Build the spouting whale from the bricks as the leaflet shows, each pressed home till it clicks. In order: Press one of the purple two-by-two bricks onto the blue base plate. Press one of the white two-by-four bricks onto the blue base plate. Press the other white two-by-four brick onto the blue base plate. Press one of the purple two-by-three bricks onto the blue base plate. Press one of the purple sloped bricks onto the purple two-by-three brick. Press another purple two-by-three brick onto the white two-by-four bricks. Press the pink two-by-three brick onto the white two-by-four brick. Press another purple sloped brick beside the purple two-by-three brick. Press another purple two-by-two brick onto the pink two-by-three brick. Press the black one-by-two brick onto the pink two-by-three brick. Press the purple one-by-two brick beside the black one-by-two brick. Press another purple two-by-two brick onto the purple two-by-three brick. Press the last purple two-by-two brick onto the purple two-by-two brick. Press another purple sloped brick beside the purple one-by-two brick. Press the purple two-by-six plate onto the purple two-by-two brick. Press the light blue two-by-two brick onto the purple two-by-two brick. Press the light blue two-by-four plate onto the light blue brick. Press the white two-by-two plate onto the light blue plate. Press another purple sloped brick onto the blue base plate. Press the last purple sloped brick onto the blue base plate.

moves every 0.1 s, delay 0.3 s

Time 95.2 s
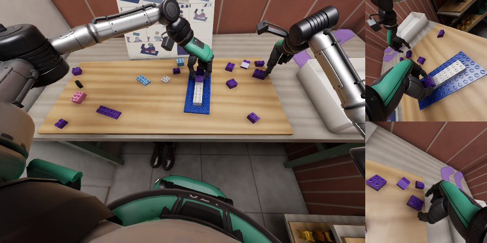C561 R582592360500600500545500589032t515514624i515579625m506543574r490540566l479539560e599568261 L514591351501600499401501514015t515475624i515435625m507455563r490457555l478458550e422540311

hold
Lt501477493
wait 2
L500506500
L500508500
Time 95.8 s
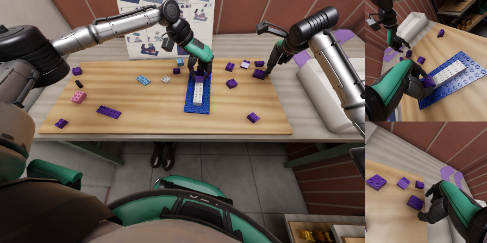C561 R582592360500600500545500589032t515514624i515579625m506543574r490540566l479539560e599569261 L514591352501600500401501514015t515475624i515435625m507455563r490457555l478458550e422540311

L500511500
L499513500
L499513500
hold
L499507500e500499500
L499504500e500497500
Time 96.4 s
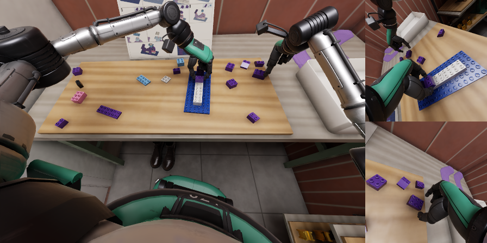C561 R582592360500600500545500589032t515514624i515579625m506543574r490540566l479539560e599569262 L515592352502600500401501514016t515476624i515436625m507455563r490457555l478458550e422541312

L499504500
L499504500
hold
hold
